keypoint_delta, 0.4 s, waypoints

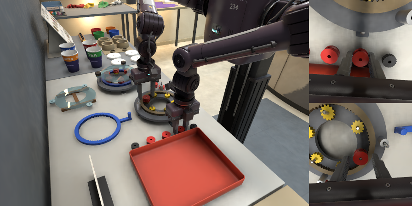R -30 448 674, 0 100 0, -90 0 -43, 46. L 101 500 521, 0 100 0, 90 0 44, 31. Base. Camera 519, 1 59 81, 100 -1 0

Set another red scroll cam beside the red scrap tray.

R500515500473501487527501513 L500503499513500508485500494 B500500500
